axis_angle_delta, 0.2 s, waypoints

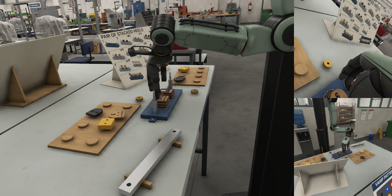R 308 -317 77, 0 0 -100, -47 -89 0, 62, tips 19 15 149, 31 97 150, 9 97 150, -13 48 80. Base. Camera 748 337 368, -48 -79 -38, -84 54 -7

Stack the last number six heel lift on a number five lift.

position: 2.4 -1.9 0.6; rotation: -0.03 0.01 1.00 14.5; gripper: 6.3; thumb: 0.0 -0.1 0.0; index: 0.0 0.0 0.0; middle: 0.0 0.0 0.0; ring: 0.0 0.0 0.0
base: 0.0 0.0 0.0
